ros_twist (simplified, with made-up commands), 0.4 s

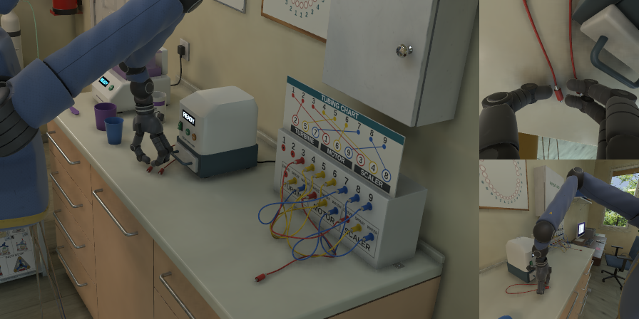R 530 197 921, 9 -15 -99, 58 -80 17, 21, tips 0 -22 159, 15 21 160, -15 21 160. Base. Camera 79 -1747 1909, 33 84 -44, 94 -34 5

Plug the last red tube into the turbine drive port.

twist: {linear: {x: 0.002, y: 0.002, z: -0.036}, angular: {x: 0.00, y: 0.01, z: 0.00}}
gripper: {position: 0.021}
thumb: {thumb_x: 0.000, thumb_y: 0.000, thumb_z: 0.000}
index: {index_x: 0.000, index_y: 0.000, index_z: 0.000}
middle: {middle_x: 0.000, middle_y: 0.000, middle_z: 0.000}
cmd_vel: {linear: {x: 0.000, y: 0.000}, angular: {z: 0.000}}
